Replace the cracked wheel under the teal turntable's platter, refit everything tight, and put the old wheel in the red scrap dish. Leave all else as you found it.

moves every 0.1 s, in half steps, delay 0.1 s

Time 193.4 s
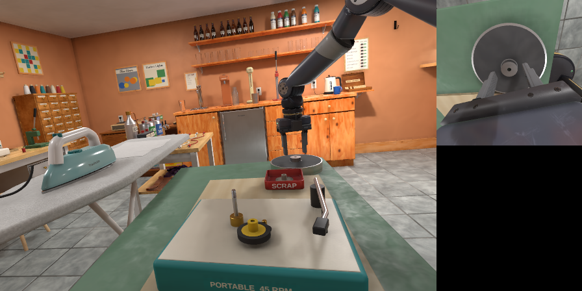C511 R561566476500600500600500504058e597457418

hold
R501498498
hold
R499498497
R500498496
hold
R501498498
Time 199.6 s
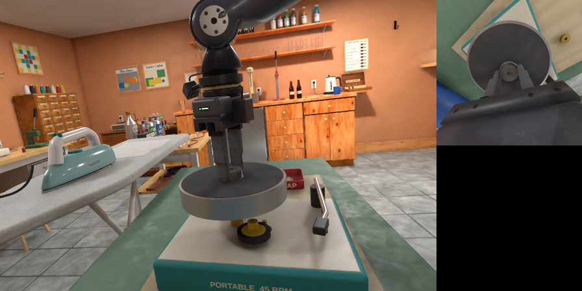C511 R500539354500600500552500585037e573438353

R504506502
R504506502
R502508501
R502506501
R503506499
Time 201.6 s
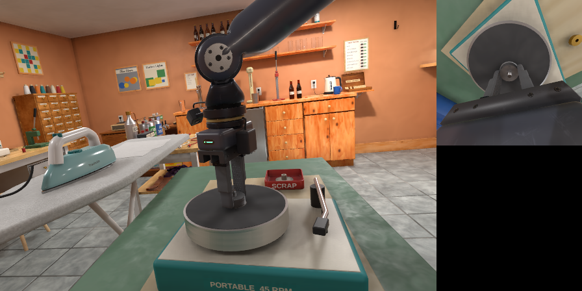C511 R500551355500600500552500585037e569443353

hold
R502496501
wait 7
R502498501500500500521
hold
hold
hold
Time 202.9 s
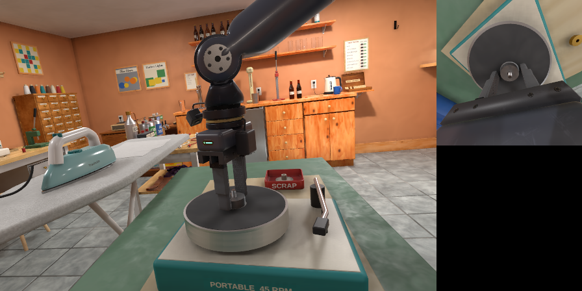C511 R500551355500600500552500585058e569443353

R504494502
R504474500
R508454506500502500487
R522448531500508500500
R538456559500514500500
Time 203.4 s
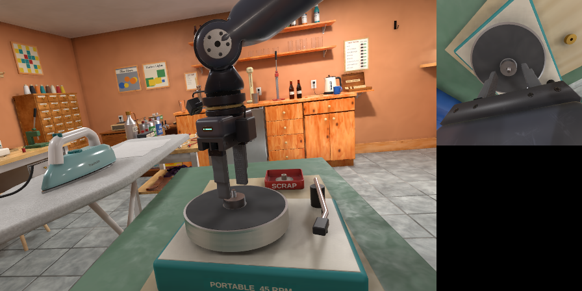C511 R502543357500600500554500584045e573439354

R548474577500518500500
R556492584500520500500
R558502585500522500500
R556508584500522500500
R554522583500520500500
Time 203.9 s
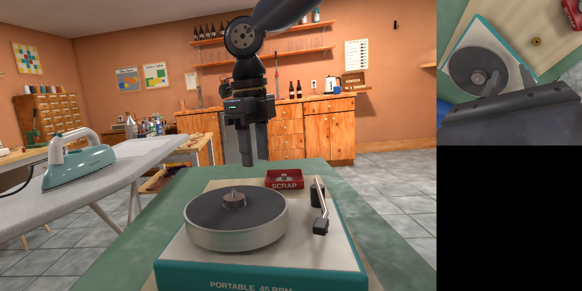C511 R516541380500600500570500572045e582432365

R549536579500518500500
R542558565500516500500
R533574551501514498500
R525588534
R514588519502504501500
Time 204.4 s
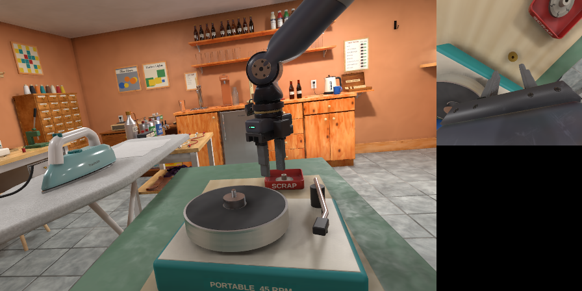C511 R526559396501600499579500562045e579438375

R508568508
R504548502
R502522501
hold
R502498501
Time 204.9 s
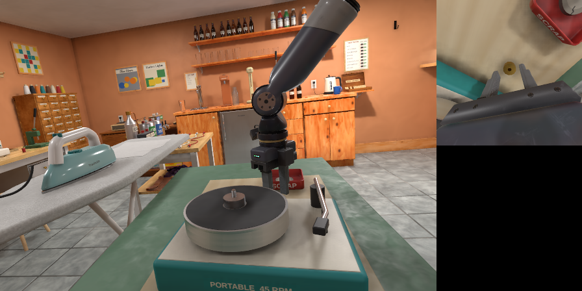C511 R527570397500600500579500561045e574444378

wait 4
R502498501
hold
hold
hold
R503502499500492500500
R503504499500482500500
R503508499500474500500
R502512501500472500500
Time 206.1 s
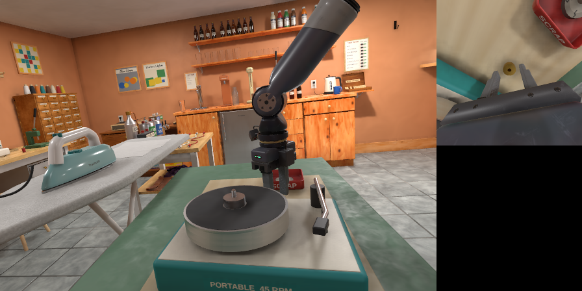C511 R527571397500600500574500568045e573444378

R502520501500478500500
R503522499499486502500
R503514499
hold
hold
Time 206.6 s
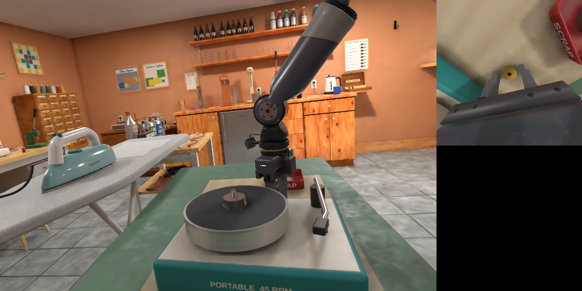C511 R527576397500600500563500578045e571447379

R502498501500500500460
R502498501500500500460
R502498501500500500460
hold
hold
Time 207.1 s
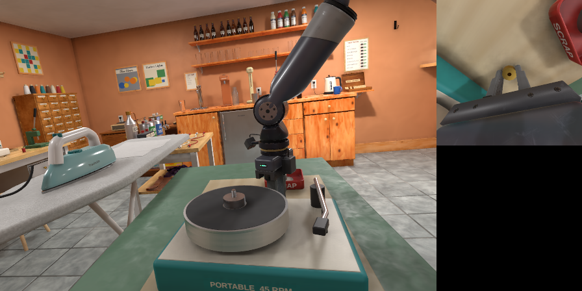C511 R527575397500600500563500578028e571447379

hold
hold
R503498499
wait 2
R502474501
R500444500
R500420496
R496408490498498499500
R488402478498494499500
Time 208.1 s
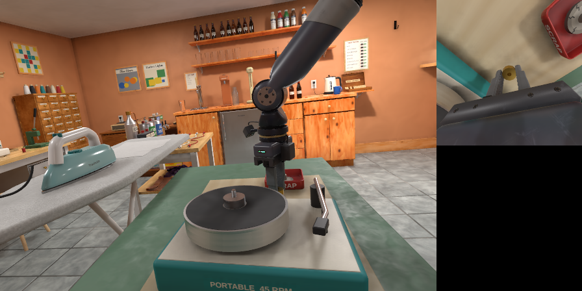C511 R526562397500600500563500578028e579438376

R480408465500490500500
R469418450500486500500
R462434436500484500500
R455452427500482500500
R451468421500478500500
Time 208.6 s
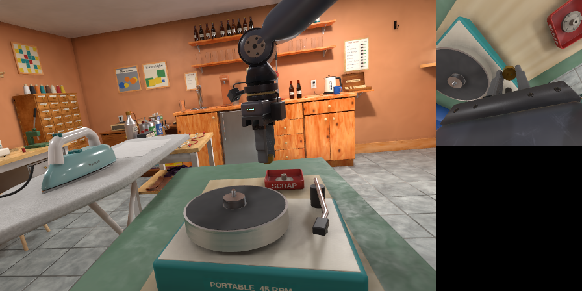C511 R518540383500600500553500585028e583431365

R449484416500478500500
R448494413500478500500
R449500416500478500500
R454508424497480501500
R468522447497486501500
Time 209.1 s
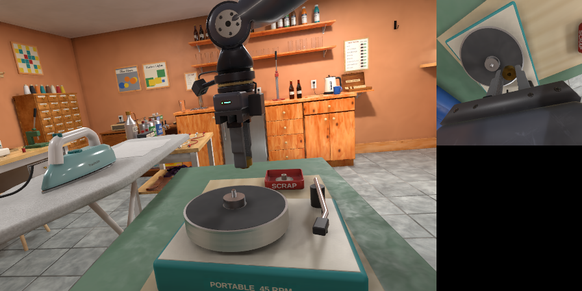C511 R503538360500600500533500594028e575437355

R486530477499492502500
R497520492
R503504499500500500500
hold
hold
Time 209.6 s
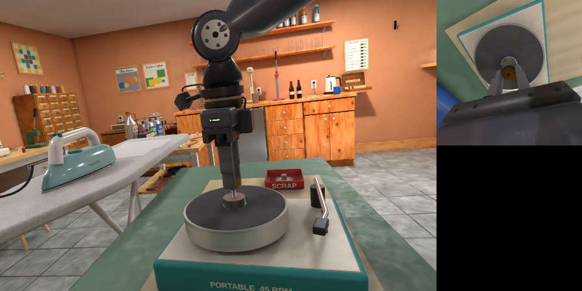C511 R500543355500600500528500596028e572440353

hold
hold
R503498503
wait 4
R503502499
R503506499
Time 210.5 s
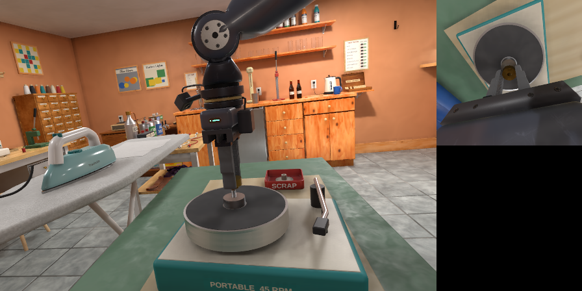C511 R500543355500600500529500596028e572440353

R504508502
R504508502
R504512502
R502498501
hold
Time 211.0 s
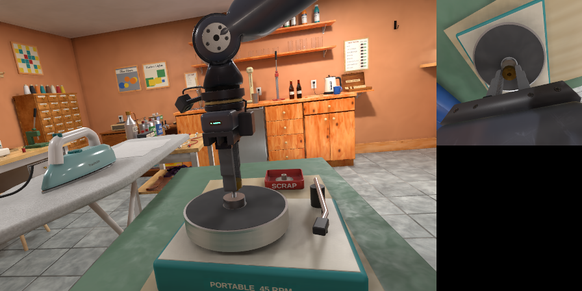C511 R500544355500600500529500596028e571440353

hold
R504498502
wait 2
R504498502
R504502502
R504504502
R504506500
hold
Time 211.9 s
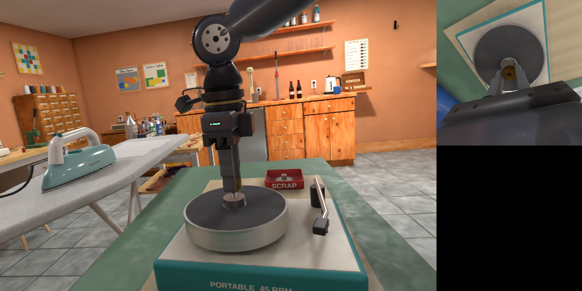C511 R500545355500600500529500596028e571440353

R504500500
R504502500
R504504500
R504504500
R504502500
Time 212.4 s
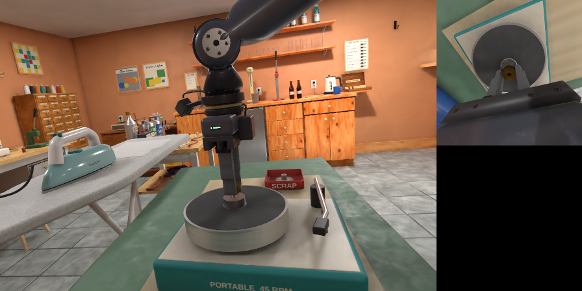C511 R500546355500600500529500596028e571441353

R504504500
hold
R504506500
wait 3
R504506502
R506504500
hold
R507506499
R505506498
hold
R503506497
hold
hold
R501504498
R500506500
hold
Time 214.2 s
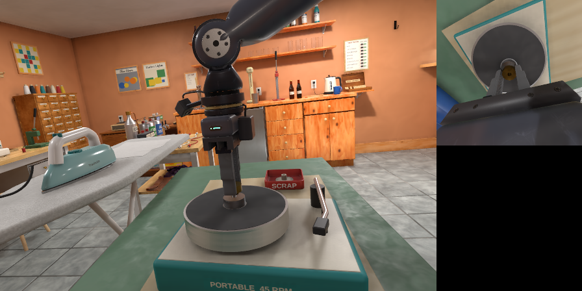C511 R500546355500600500529500596028e571441353

R501506503
R501504503
hold
R503506503
R505506504
hold
R507504503
hold
R510506502
hold
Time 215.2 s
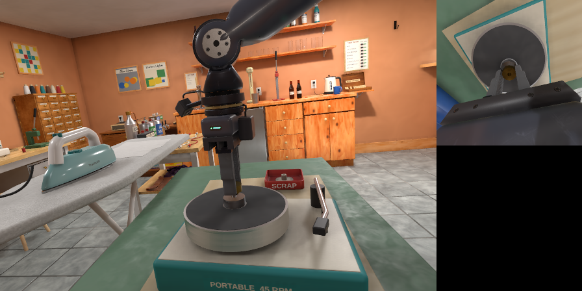C511 R500546355499600500529500596028e571441353

R509506499
R510506498
hold
R510506496
R509506495
R507506494
R505506493
R502506496
R501506498
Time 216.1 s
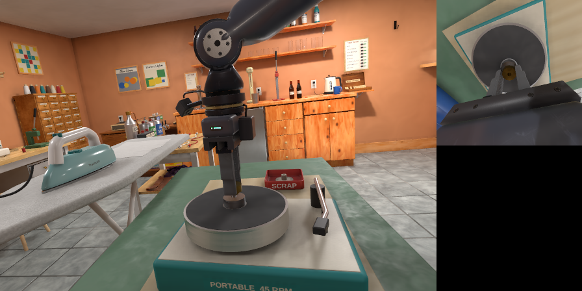C511 R500546355499600500529500596028e571441353

R500506500500498500500
R499506502
R501506503
hold
R497504501
R497504503
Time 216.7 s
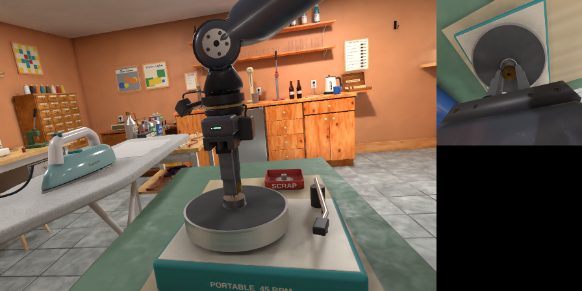C511 R500546355500600500528500596028e571441353

R498506506
R495506507
R494504508
R494504510
R501500503500500500500
hold
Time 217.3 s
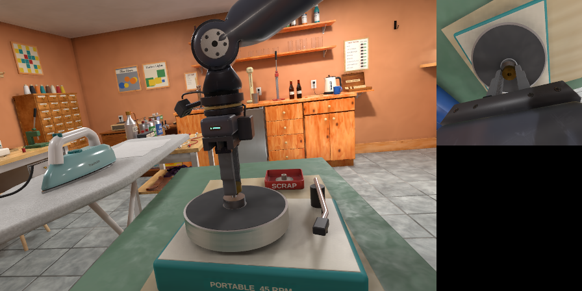C511 R500546355501600499528500596028e570441353

hold
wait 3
R501500503501500503500
hold
R501502503
hold
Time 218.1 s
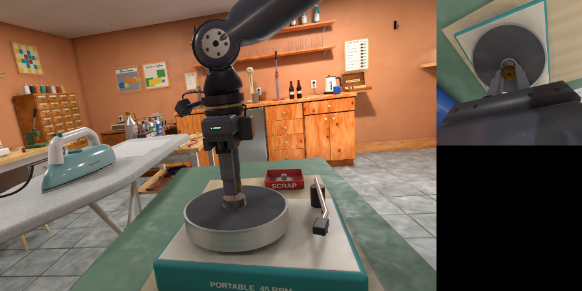C511 R500546355500600500527500596028e571441353

hold
R502498501500500500500
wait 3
R502500501502546501500
R502500501502592501500
R502502501502606501500
R500502500502608501500
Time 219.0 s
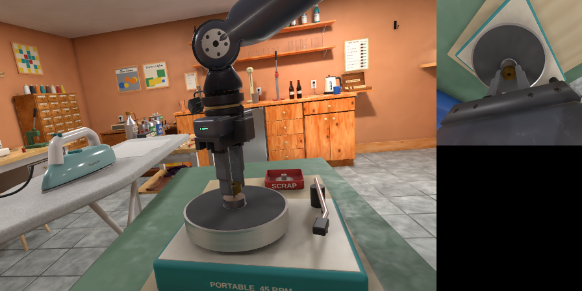C511 R500546355500600500574500568028e571441353

R501500498502608501500
R501500498502606501500
R501500498500608500500
R501500498499606502500
R499500497501608503500
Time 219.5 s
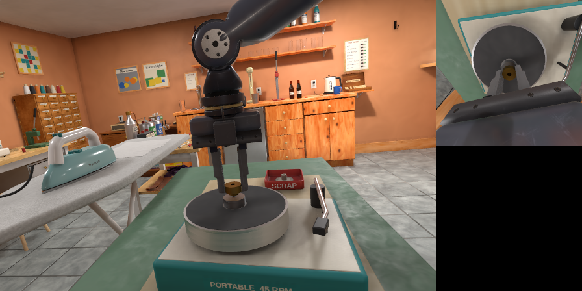C511 R500546355501600500596500472028e571441353

R499500497499608502500
R499500497499608502500
R498500499501608503500
R498500499501610503500
R498500499501610503500
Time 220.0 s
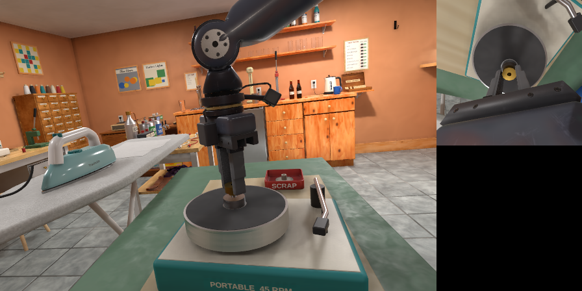C511 R500546355501600500525500403028e570441353

R498500499501608503500
R498500499501608503500
R497500501501608503500
R497500501501606503500
R497500501501610503500
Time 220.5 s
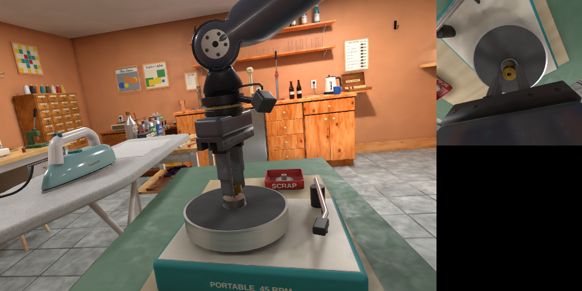C511 R500546355501600499430500429028e570441353

R499500502501608503500
R499500502502610501500
R499500502502608501500
R499500502501608503500
R499500502501610503500
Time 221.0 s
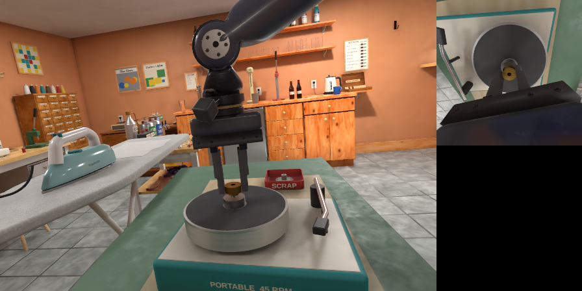C511 R500546355500600499403500523028e571441353

R501500503502608501500
R501500503502606501500
R502500501502610501500
R502500501502600501500
R502500501502562501500
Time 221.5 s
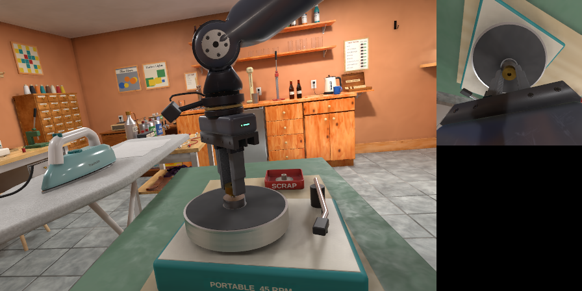C511 R500546355500600499468501595028e570441353

R502500501502522501500
hold
hold
R502500501502498501510
R502500501502490501509
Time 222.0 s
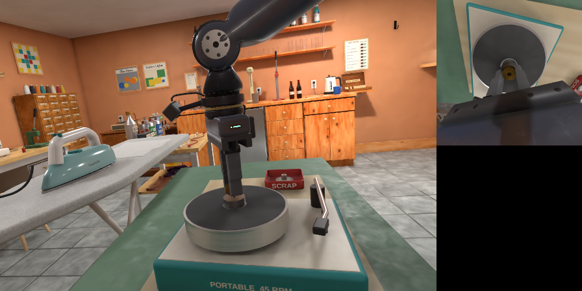C511 R500546355500600500477500597033e570441353

R502498501500452500500
R502498501500412500500
R502498501500394500500
R502498501500390500500
R502498501500390500500
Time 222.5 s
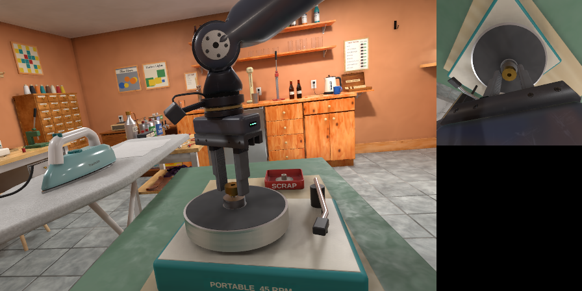C511 R499546355500600500416500554037e570441353

R504498502500392500500
R504498502498390499500
R502498501498390499500
R502498501500392500500
R502498501500390500500
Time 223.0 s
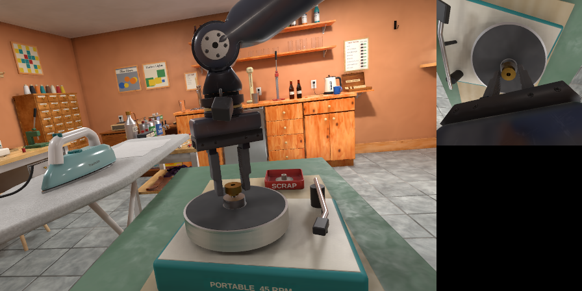C511 R499546355500600500411500455037e570441353

R504498502500390500500
R504498502500392500500
R502498501500390500500
R502498501500392500500
R502498501500390500500
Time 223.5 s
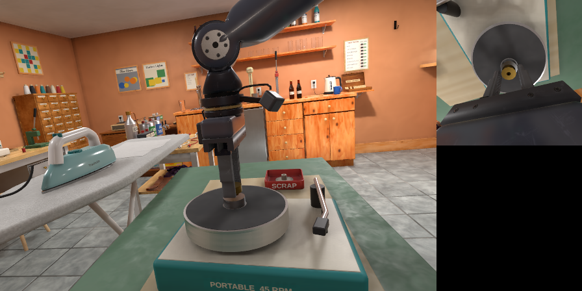C511 R499546355500600500493500400037e570441353

R504498502500388500500
R504498502501390498500
R502498501501394498500
R502498501500390500500
R502498501500390500500
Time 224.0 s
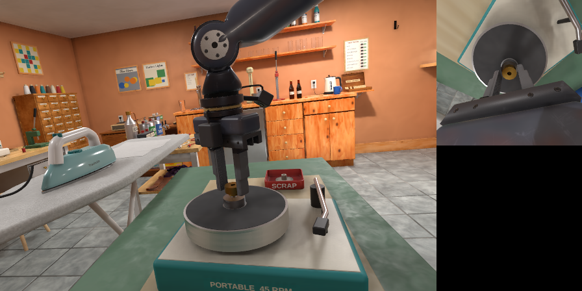C511 R499546355500600500583500444037e570441353

R502498501500390500500
R502498501500390500500
R504498502500390500500
R504498502500398500481
R502498501500438500500
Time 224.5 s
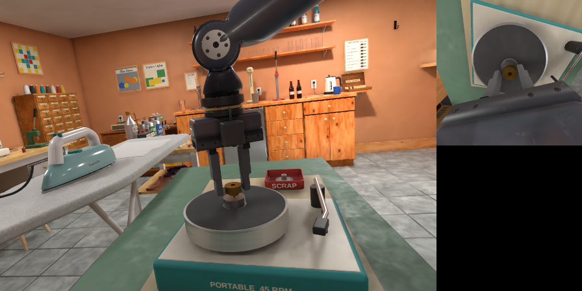C511 R500546355500600501591500541034e570441353

R502498501500482500500
R500498500500540500500
R500498500499588502500
R500498500499608502500
R500498500500614500500
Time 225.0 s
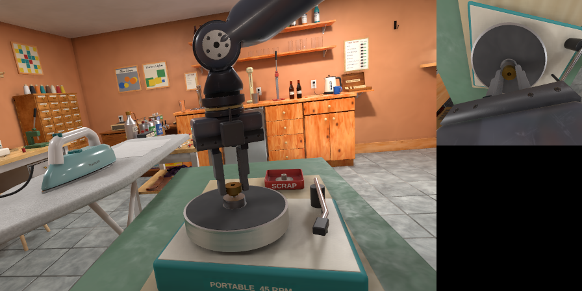C511 R500546355501600500600499500029e570441353

R500498500499612502500
R500498500501610503500
R500498500502612501500
R500498500499610502500
R500498500499612502500
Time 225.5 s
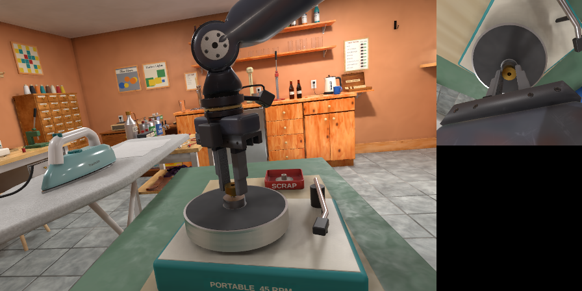C511 R500546355501600500549499413029e570441353

R500498500501610503500
R500498500501610503500
R500498500501610503500
R500498500501610503500
R500498500502610501500
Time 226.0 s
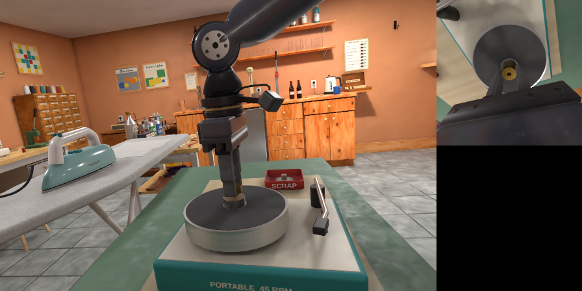C511 R500546355500600500450500413029e570441353

R500498500500612500500
R500498500499610502500
R500498500501612503500
R500498500502610501500
R500498500499610502500
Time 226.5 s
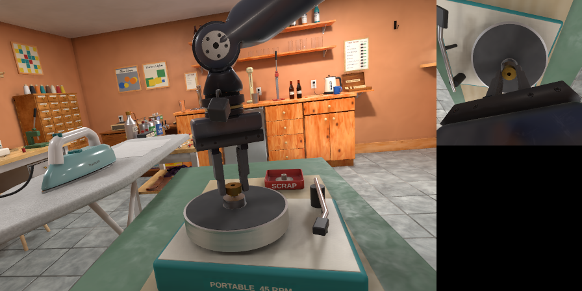C511 R500546355501600500400501501029e570441353

R500498500499610502500
R500498500501612503500
R500498500501612503500
R500498500501610503500
R500498500501604503500
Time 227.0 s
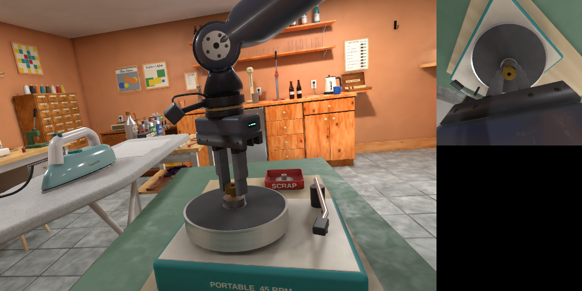C511 R500546355500600500450500587029e570441353

R500498500501564503500
R500498500501524503500
hold
hold
R500498500500496500510
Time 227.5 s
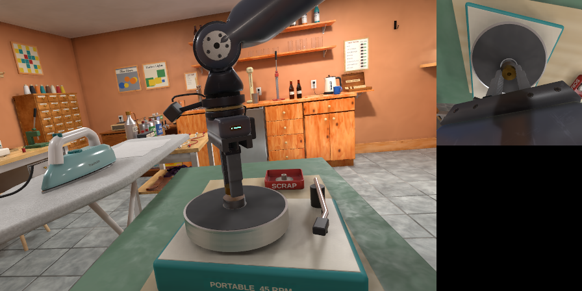C511 R500546355500600500478500598029e570441353

R500498500500488500508
R502498501502450501500
R504498502499412502500
R504498502500396500500
R502498501500390500500
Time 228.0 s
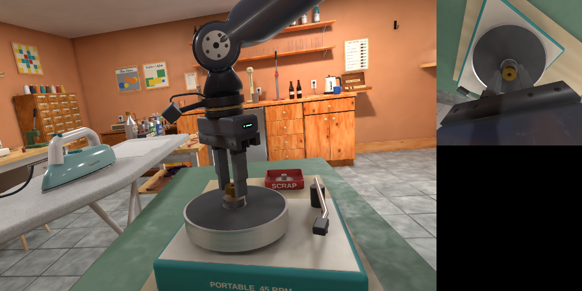C511 R500546355500600500429500570037e570441353

R503498499500390500500
R504498502500390500500
R504498502500392500500
R502498501498392499500
R502498501498392499500
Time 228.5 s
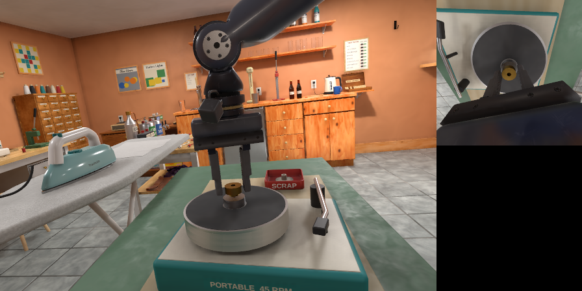C511 R500546355500600500404500473037e570441353

R504498502500392500500
R504498502500392500500
R502498501500390500500
R502500501500392500500
R502498501500390500500
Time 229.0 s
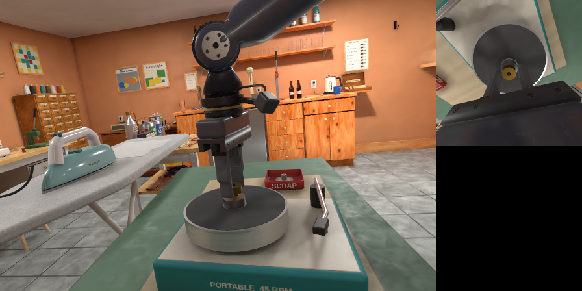C511 R500546355500600500473500404037e570441353

R502498501500390500500
R504498502500392500500
R504498502500392500500
R502498501500392500500
R502498501500390500500
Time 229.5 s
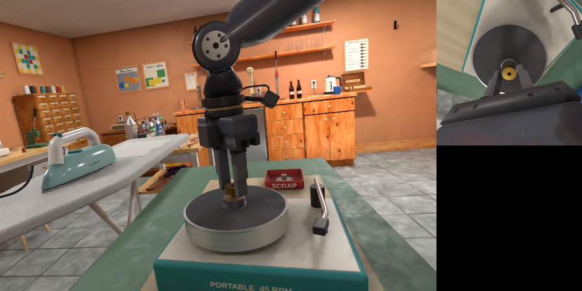C511 R500546355500600500570500429037e570441353

R502498501500392500500
R502498501500392500500
R502498501500392500500
R504498502500392500500
R504498502500398500481
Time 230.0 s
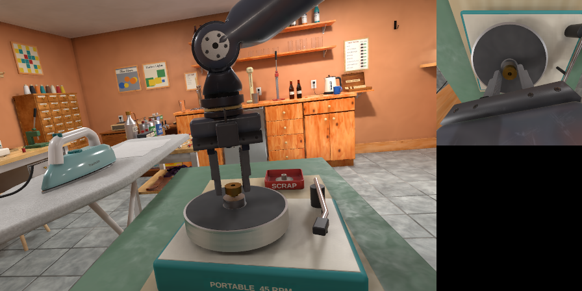C511 R500546355500600500597500523037e570441353

R502498501500434500500
R502498501500482500500
R500498500501540503500
R502498501501588503500
R502498501500608500500
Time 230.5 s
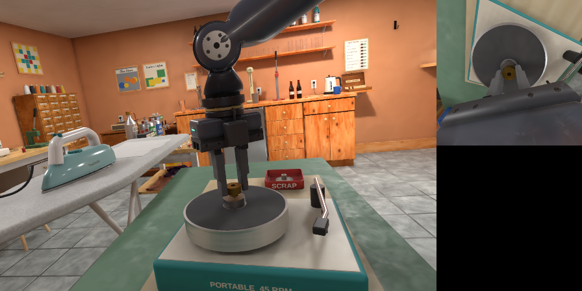C511 R500546355500600501598500521028e570441353

R502498501500612500500
R502498501499612502500
R502498501499610502500
R500498500502610501500
R500498500502610501500
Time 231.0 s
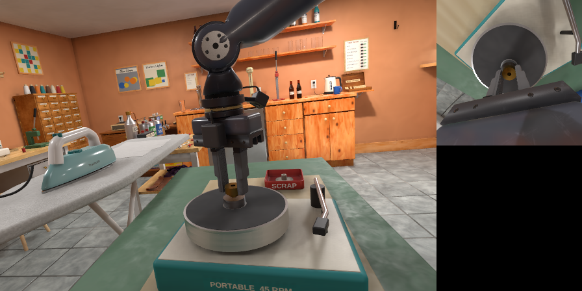C511 R500547355501600500567499425028e570441353

R500498500501612503500
R500498500501612503500
R500498500501612503500
R500498500501610503500
R500498500501608503500
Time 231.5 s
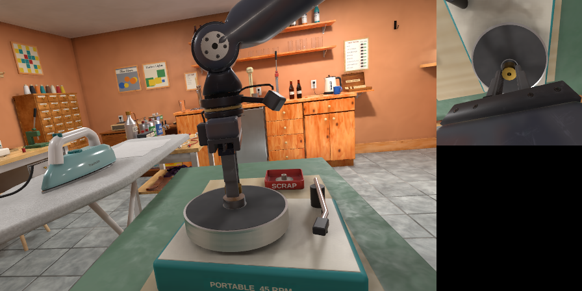C511 R500547355501600499468500405028e570441353

R500498500501610503500
R500498500502610501500
R500498500502610501500
R500498500501612503500
R500498500501612503500
